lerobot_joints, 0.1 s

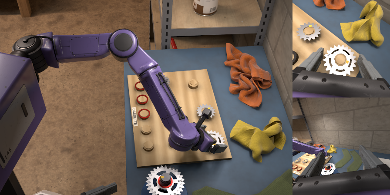R joints 132 88 56 136 -108 -11 -156, 505 -168 356, 73 68 -7, 69 -72 9, 94. L joints 97 25 54 74 33 87 90, 670 294 44, 43 58 -69, 80 -59 0, 94. Torso joints 766. Base. Camera 673 -536 1210, -18 62 -76, 96 28 0
{"right_j1.pos": 131.6, "right_j2.pos": 88.2, "right_j3.pos": 55.9, "right_j4.pos": 135.7, "right_j5.pos": -108.0, "right_j6.pos": -10.8, "right_j7.pos": -155.8, "right_grip.pos": 100, "left_j1.pos": 97.0, "left_j2.pos": 25.4, "left_j3.pos": 53.5, "left_j4.pos": 73.8, "left_j5.pos": 33.4, "left_j6.pos": 87.2, "left_j7.pos": 90.0, "left_grip.pos": 100, "t1.pos": 766.3, "forward.pos": 0.0, "left.pos": 0.0, "turn_left.pos": 0.0}

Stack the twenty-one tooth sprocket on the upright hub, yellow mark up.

{"right_j1.pos": 131.6, "right_j2.pos": 88.2, "right_j3.pos": 55.9, "right_j4.pos": 135.7, "right_j5.pos": -107.9, "right_j6.pos": -10.8, "right_j7.pos": -155.8, "right_grip.pos": 100, "left_j1.pos": 97.0, "left_j2.pos": 25.4, "left_j3.pos": 53.4, "left_j4.pos": 74.1, "left_j5.pos": 32.9, "left_j6.pos": 87.2, "left_j7.pos": 90.7, "left_grip.pos": 57, "t1.pos": 766.3, "forward.pos": 0.1, "left.pos": 0.0, "turn_left.pos": 0.0}
